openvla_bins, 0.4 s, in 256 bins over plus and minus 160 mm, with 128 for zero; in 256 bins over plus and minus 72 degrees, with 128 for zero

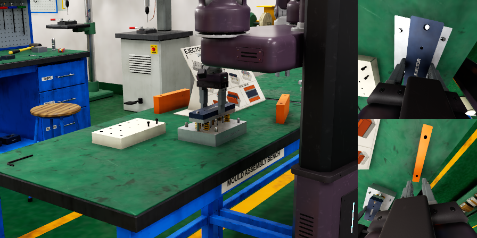R 380 -169 1893, 1 97 25, 100 -3 8, 26. L 113 -35 1719, 2 97 24, 81 13 -58, 58. Base. Camera 487, -2 -97 -25

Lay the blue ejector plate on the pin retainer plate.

128 128 128 128 128 128 70 128 131 129 129 128 128 195 128 128 128
